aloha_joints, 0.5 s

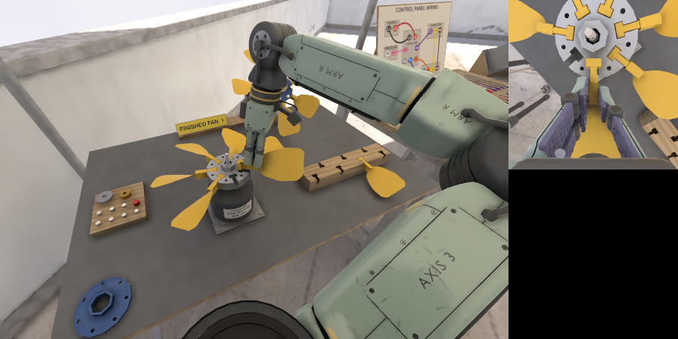R joints 69 116 -75 106 -51 94 154, 635 -36 226, -9 15 -99, 93 -35 -14, 13. Torso joints 605. Base. Camera 238 -6 559, 72 -5 -69, -7 -100 0
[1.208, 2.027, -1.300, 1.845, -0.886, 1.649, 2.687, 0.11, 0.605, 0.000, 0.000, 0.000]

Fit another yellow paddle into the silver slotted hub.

[1.203, 2.021, -1.313, 1.852, -0.896, 1.636, 2.688, 0.06, 0.605, 0.000, 0.000, 0.000]
